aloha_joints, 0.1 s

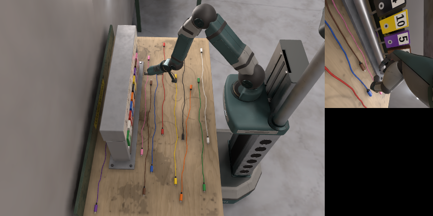R joints 28 44 124 -34 -42, 511 -253 78, 4 -48 -88, 100 8 1, 15, tips 17 26 106, 18 68 108, 6 44 74. Torso joints 703. Base. Camera 433 794 1340, 2 -54 -84, -100 -3 0
[0.489, 0.766, 2.164, -0.592, -0.735, 0.15, 0.017, 0.026, 0.106, 0.018, 0.068, 0.108, 0.006, 0.044, 0.074, 0.703, 0.000, 0.000, 0.000]

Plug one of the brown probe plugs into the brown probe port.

[0.458, 0.836, 2.109, -0.625, -0.778, 0.15, 0.017, 0.026, 0.106, 0.017, 0.068, 0.108, 0.006, 0.044, 0.075, 0.703, 0.000, 0.000, 0.000]
